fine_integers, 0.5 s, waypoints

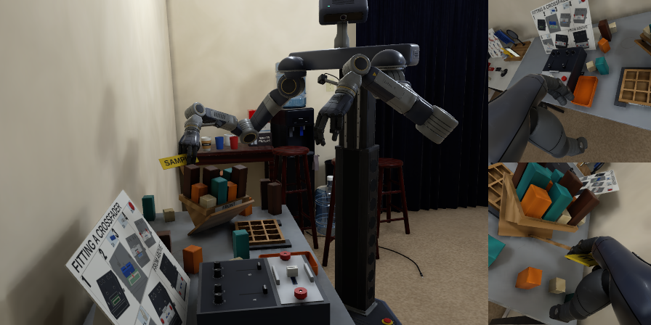R 532 -374 1034, 17 -3 -98, 73 68 11, 80, tips 15 1 125, 24 93 125, 8 99 124, -10 40 66, -21 39 60. L 482 196 1173, -1 -7 -100, -100 4 1, 61, tips 15 -9 124, 24 -85 125, 6 -85 125, -10 -40 66, -22 -39 59. Base. Camera 1568 816 1378, -73 -65 -21, -66 75 -4
53186,-37425,103438,11966,27185,700,8023,1486,62,12480,2364,9287,12522,765,9883,12421,-980,3985,6552,-2130,3894,5985,48240,19559,117292,21398,-22171,713,6125,1519,-891,12429,2383,-8510,12528,630,-8522,12535,-975,-3981,6582,-2153,-3944,5925,0,0,0

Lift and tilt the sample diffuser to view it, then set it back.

53241,-37764,103177,12104,27153,169,6560,1497,44,12477,2295,9101,12592,167,6475,12124,-1088,4364,7023,-2107,3890,5989,53647,8527,116932,21070,-22212,1120,6193,1530,-869,12429,2378,-8488,12528,607,-8528,12531,-976,-3982,6569,-2136,-3953,5926,-18,12,0
